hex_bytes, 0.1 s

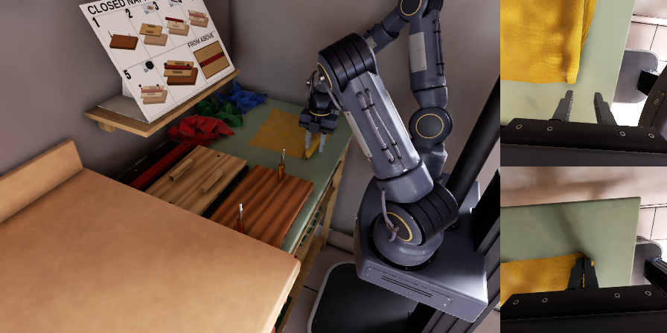R 339 665 1159, 0 100 0, 89 0 -45, 2. L 221 613 908, 2 100 2, 89 0 -45, 35. Base. Camera 680, 1 61 79, 100 -1 0

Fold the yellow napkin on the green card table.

7FE80B7FB800800800ED2800800800800800800AE7800800800
